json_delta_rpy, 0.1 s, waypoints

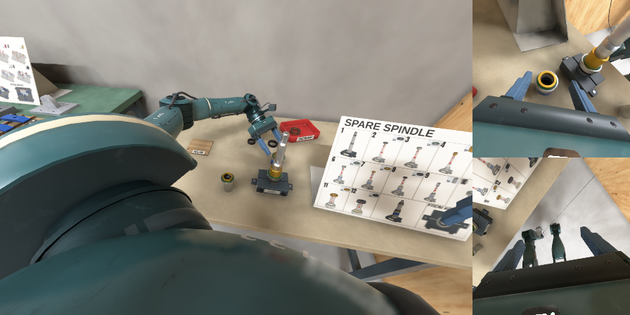R 387 -155 275, 0 0 -100, 0 -100 0, 110. L 521 286 78, -6 -81 -58, -100 8 0, 74. Base. Head 46 46. Camera 85 58 505, 48 50 -72, 72 -69 0

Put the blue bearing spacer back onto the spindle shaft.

{"right": {"position": {"x": -0.2, "y": 0.0, "z": 0.3}}, "left": {"position": {"x": 4.8, "y": 0.4, "z": -1.0}, "rotation": {"roll": 0.3, "pitch": -0.1, "yaw": 0.2}}, "base": {"forward": 0.1, "left": 0.4, "turn_left": 0.1}, "head": {"pan": -0.7, "tilt": -0.3}}
